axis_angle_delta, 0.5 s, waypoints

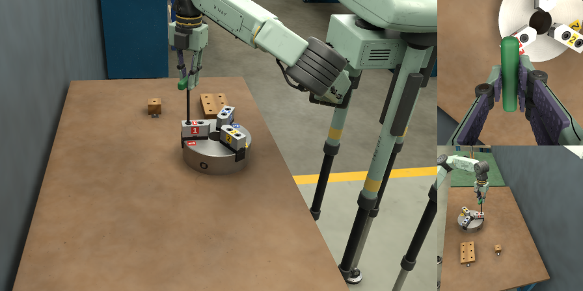R 633 1 1069, 0 0 -100, -83 55 0, 17. Base. Camera 745 1013 1544, -16 -82 -55, -99 16 5

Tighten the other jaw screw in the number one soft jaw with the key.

position: -0.2 0.0 0.0; rotation: 0.00 0.00 1.00 66.0; gripper: 0.0
base: 0.0 0.0 0.0
